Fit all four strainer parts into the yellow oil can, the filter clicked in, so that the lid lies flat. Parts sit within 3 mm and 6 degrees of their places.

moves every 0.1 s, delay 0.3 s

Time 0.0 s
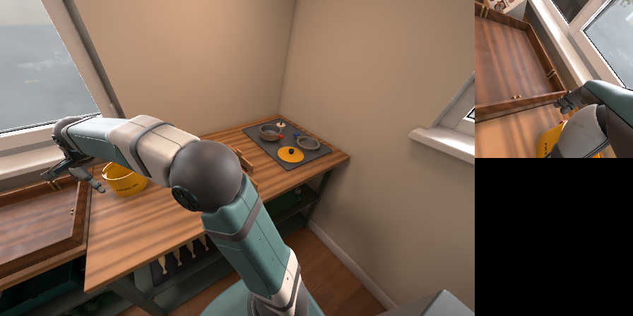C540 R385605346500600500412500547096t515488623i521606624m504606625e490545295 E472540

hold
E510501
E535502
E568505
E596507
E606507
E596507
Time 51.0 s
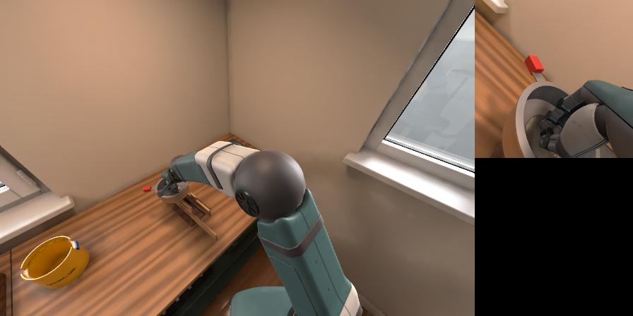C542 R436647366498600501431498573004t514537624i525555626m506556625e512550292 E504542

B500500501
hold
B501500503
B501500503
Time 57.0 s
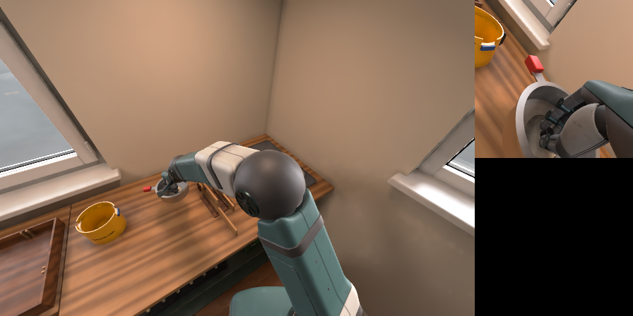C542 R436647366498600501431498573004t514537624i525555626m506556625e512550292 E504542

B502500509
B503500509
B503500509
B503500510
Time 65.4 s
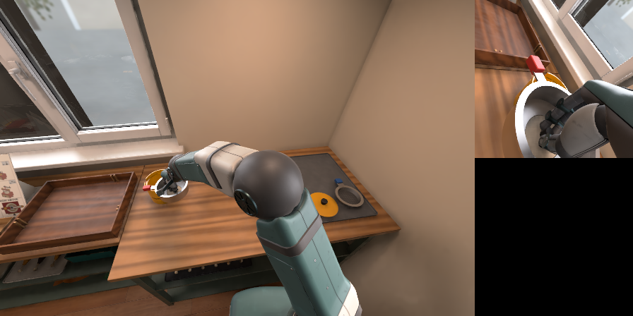C542 R435647367498600501431498573004t515537624i525555626m506555625e511551292 E504542

R455505546499504504500
R456507544500503504500
R462508537500503503500
R475509524
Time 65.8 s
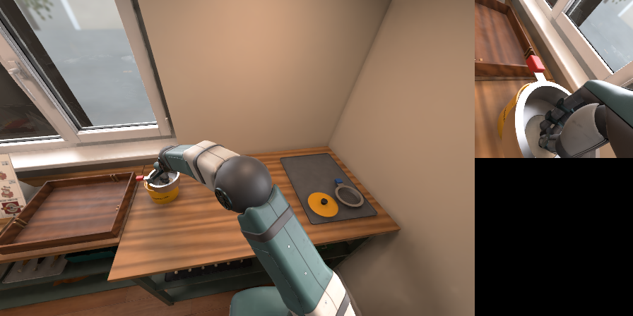C542 R421648381496600500434497575004t515537624i525555626m506555625e503561301 E504542

R486509514501501502500
R495505506
hold
Rt500514495
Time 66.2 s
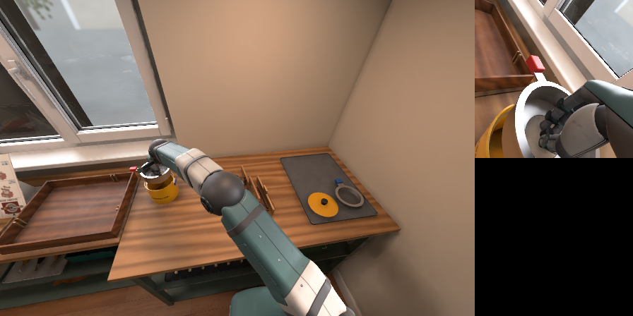C542 R408652394493600499436496577004t515537624i525555626m506555625e493582312 E504542

R500499500
hold
hold
hold
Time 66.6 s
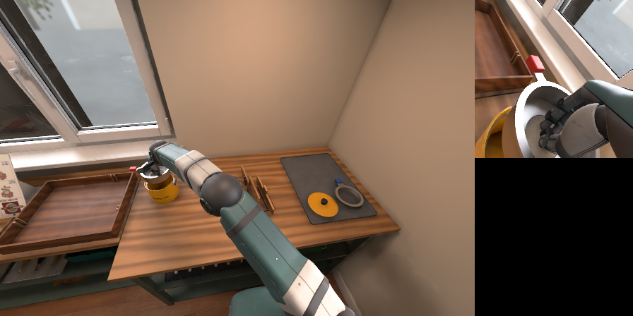C542 R407653396492600500437495577004t515537624i525555626m506555625e492585313 E504542

R500505499
R500513499
R500521499499501500500
R500525500
R500524500
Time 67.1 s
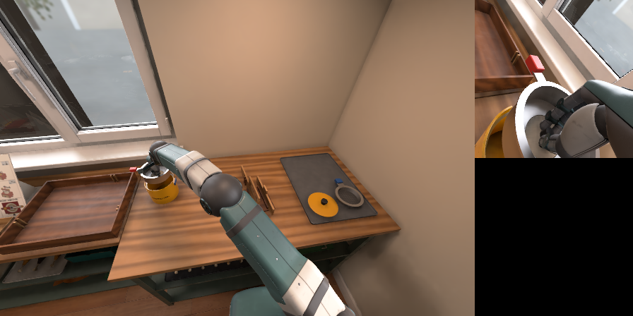C542 R407655395492600500437495577004t515537624i525555626m506555625e492585313 E504542

R500520500
R500516499
R500515499
R500516500
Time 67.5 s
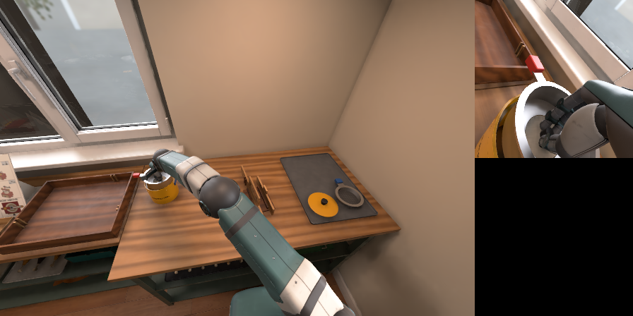C542 R407664395492600499437495578004t515537624i525555626m506555625e491589314 E504542

R501517500
R501516500
R500514500t500511496i498494497m500494497
R500509500t500504499i499498499m500498499
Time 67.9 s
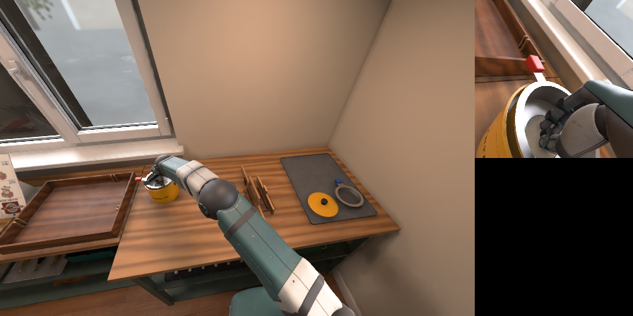C542 R407671395492600499437495578004t515537624i525555626m506555625e490592315 E504542

R501503500t500499500i500501500m500501500
Rt500497500i500503500m500503500
Rt500495500i500505500m500505500
Rt500494500i500506499m500506500
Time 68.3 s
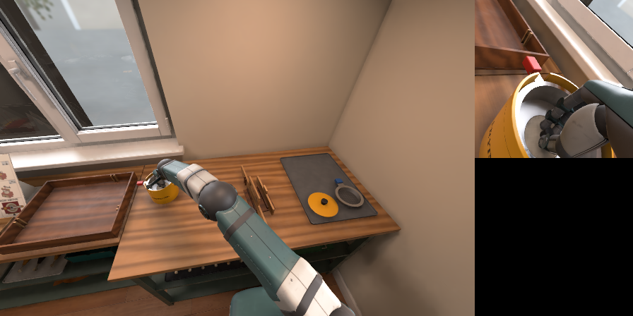C542 R407676395492600500437495578005t515536624i525556626m506556625e489595316 E504542

Rt500494500i499505499
Rt500497500i499502500m500502500
R499500499i499500500
Rt500501500i500499500
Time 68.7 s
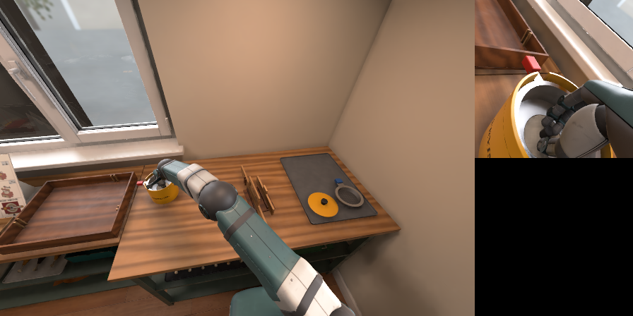C542 R407676395492600500437495578016t515531624i525562625m506562625e489595316 E504542

Ri500499500
Rt501501500
hold
R500499500
R500494500
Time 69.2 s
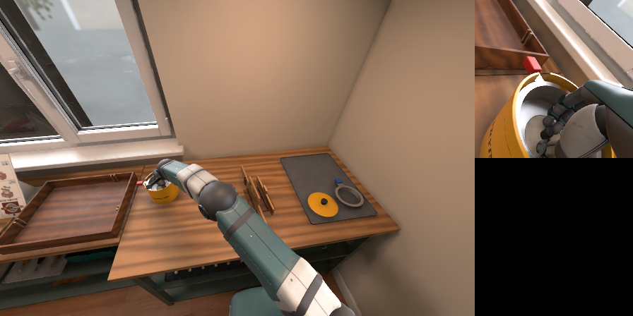C542 R407676395492600499437495578018t515530624i524563625m506563625e489595316 E504542

R500485500t500501500
R500471500
R504460500t500494500i500507500m500507500
R519456500501502501500t500484500i500517500m500517500
R537461500502504501500
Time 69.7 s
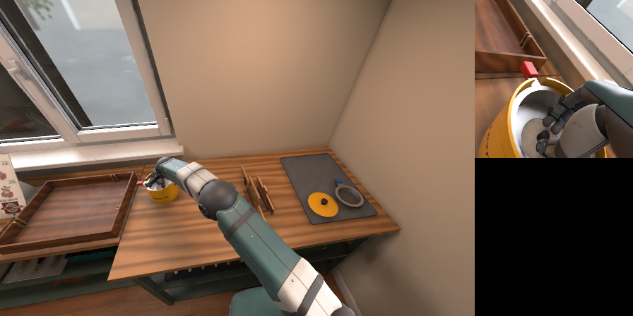C542 R407672395492600499437495578017t515530624i524563625m506563625e490593315 E504542

R554474501503506503500
R563487501506507505500
R568494500508508506500
R570494499511508507500
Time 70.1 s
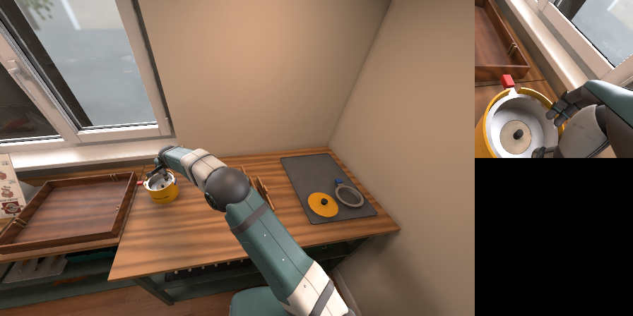C542 R416656395490599502440492580046t515517624i524578625m506578625e496579312 E504542

R571495499513509509500
R571496499515509509500
R571497499517510509500
R570498500519510509500
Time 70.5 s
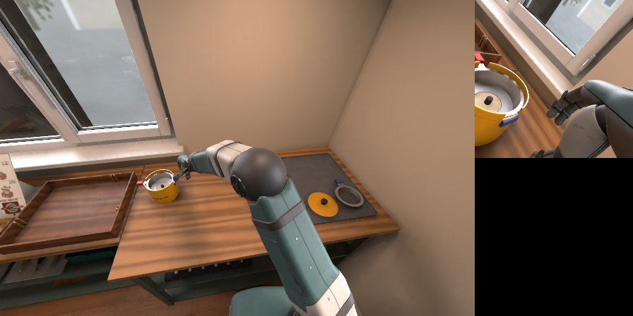C542 R444652395481597517451475584050t515515624i524579625m506580625e510560306 E504542

R570498500519511509500
R570498500519511508500
R570499500519512506500
R569500500517512505500
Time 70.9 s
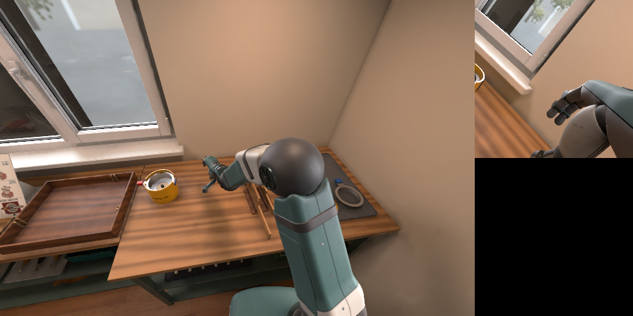C542 R472650395472585544468449580050t515515624i524580625m506580625e522552301 E504542

R568501501515513503500
R569501501513513502500
R569501502511514501500
R569502503508514500500
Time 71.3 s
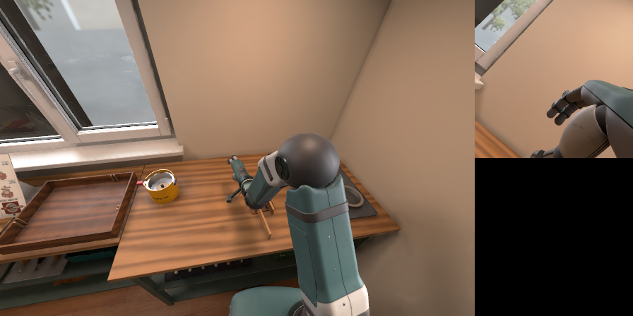C542 R500648395475568568486428567050t515515624i524580625m506580625e530552305 E504542

R569503503503514499500
R569504503500514498500
R569506503496515498500
R569509503493514499500
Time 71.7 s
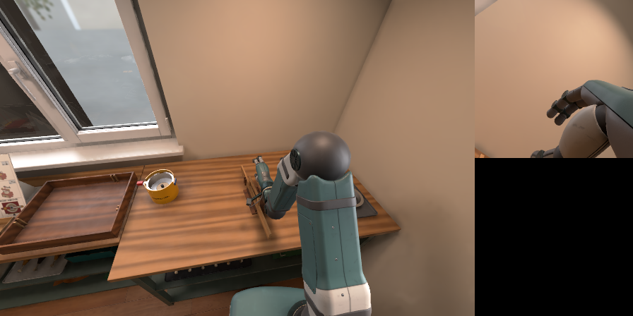C542 R527648396489558581499419558050t515515624i524580625m506580625e539555311 E504542

R569511504490514499500
R569513504487514500500
R569513504485514501500
R569513504484513502500
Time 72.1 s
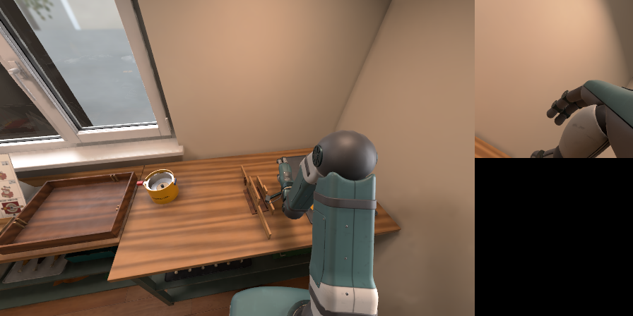C542 R555650396505563578509422562050t515515624i524580625m506580625e550555311 E504542

R570513504483513503500
R570514504482513505500
R570514504482512506500
R570515504483512506500
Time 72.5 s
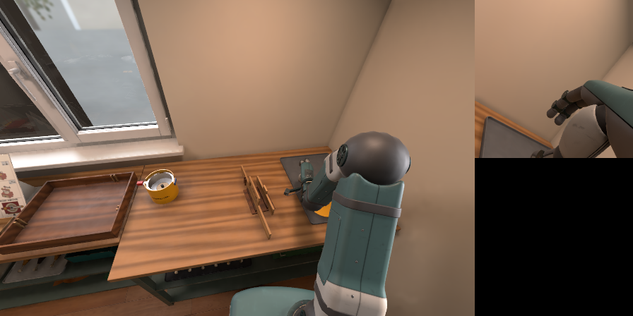C542 R582656397517577561523436574050t515515624i524580625m506580625e559553307 E504542

R570515503485511505500
R571515503487511505500
R570515502489510505500
R568515502492510504500
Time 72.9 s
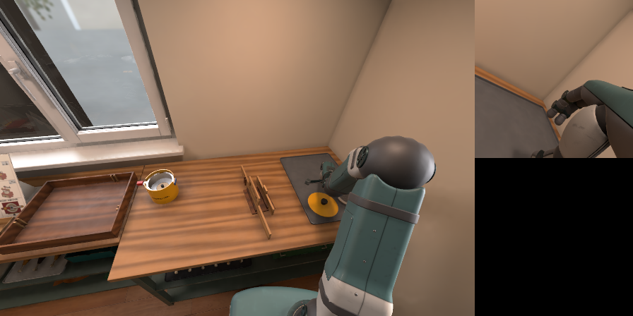C542 R610662397518591539541458581050t515515624i524580625m506580625e568554306 E504542

R561515501495508503500
R551515501497507502500
R533514500498504501500
R518513500499502500500
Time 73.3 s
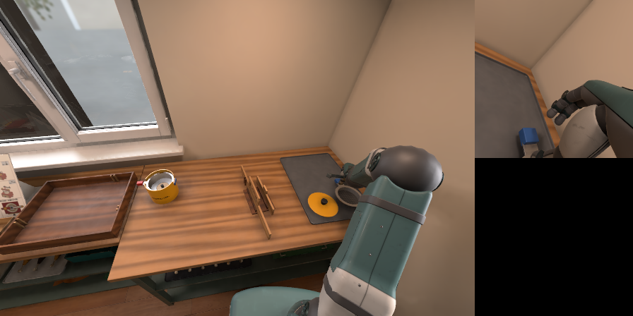C542 R637668397516596524555472579050t515515624i524580625m506580625e580562308 E504542

R507508500
hold
R500501499
R500501499
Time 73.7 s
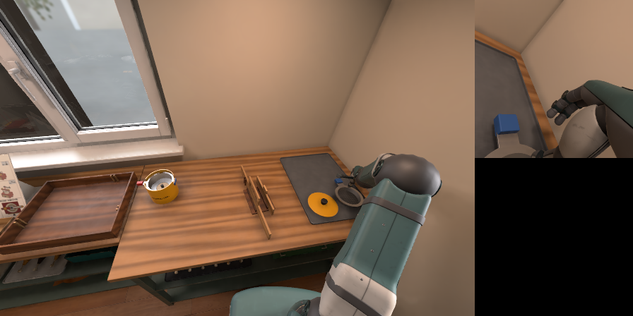C542 R649673398515597520559474577050t515515624i524580625m506580625e587570311 E504542

R500501500
R500506500
R500512499
R500520499
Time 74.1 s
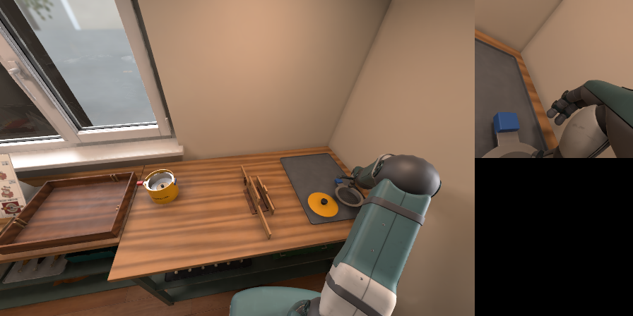C542 R649674397516597520559474576050t515515624i524580625m506580625e588570311 E504542

R500523502
R501518511500499500500
R502509522500498500500
R503503528500498500500
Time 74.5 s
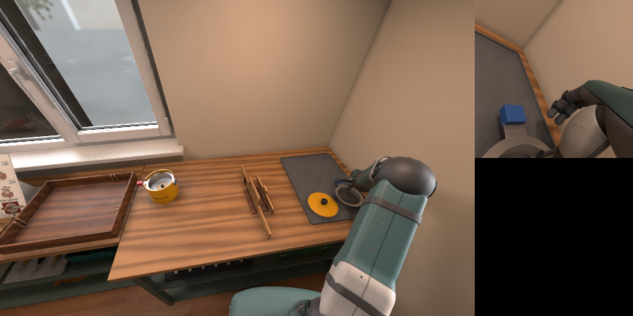C542 R649680397516597520559474577050t515515624i524580625m506580625e589573313 E504542

R503501528500498500500
R502500523500498500500
R501499517
R500493510
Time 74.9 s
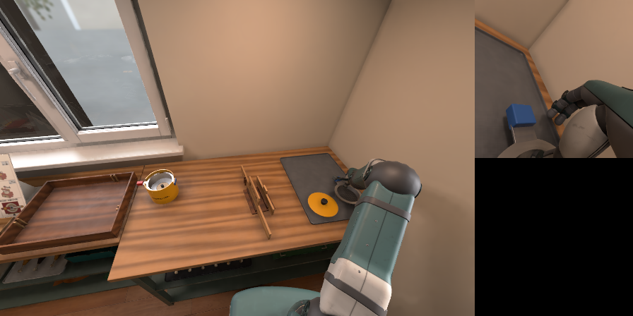C542 R650684406515597520557475578050t515514624i524580625m506580625e590580317 E504542

R500487505
R502477511501499499500
R504471521
R507476533500498500500
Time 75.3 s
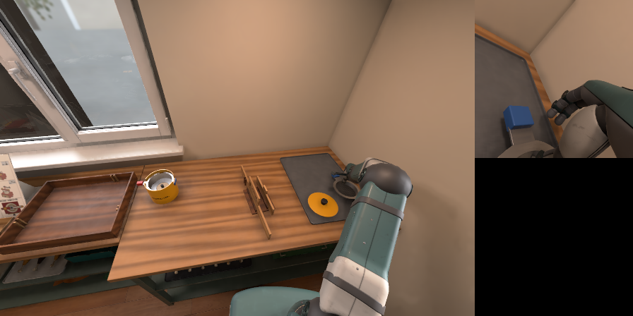C542 R651682412515597521556475579050t515514624i524580625m506580625e590584320 E504542

R507487537500498500500
R505499529
R503505517
R501504507
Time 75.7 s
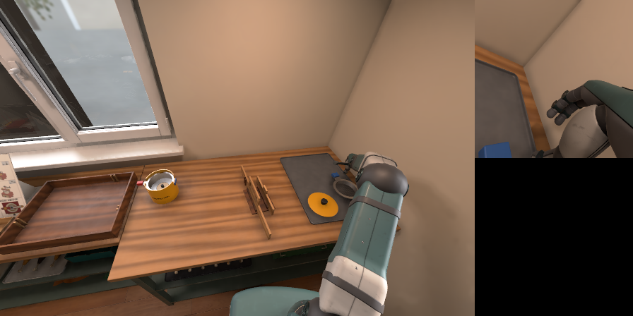C542 R653672422514597521554474580050t515514624i524580625m506580625e589585321 E504542

R500502502500500500500
hold
hold
R497505498
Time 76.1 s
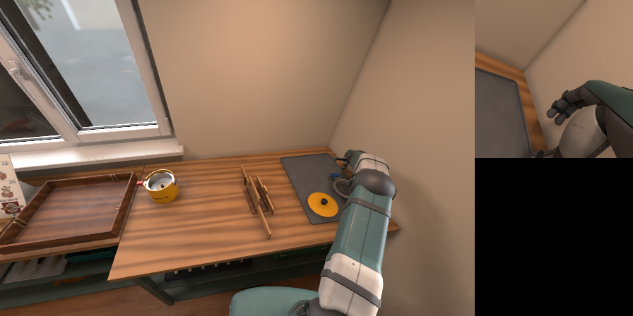C542 R654673429514597522553474581050t515514624i524580625m506580625e590594324 E504542

R493510496500499500500
R489516497
R484519498500498500500
R473514497500497500500
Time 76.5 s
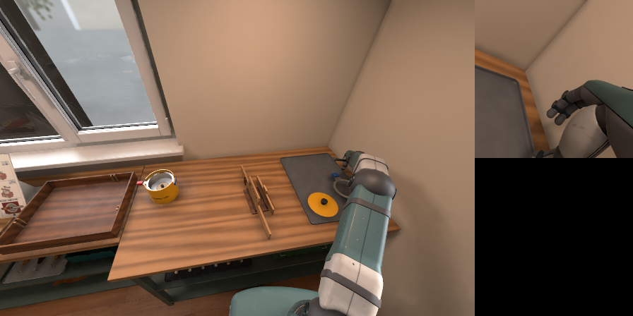C542 R653675428514597521553474581050t515514624i524580625m506580625e590594325 E504542

R462505494500496500500
R456499488500495500500
R458499482500496500500
R462500477500496500500
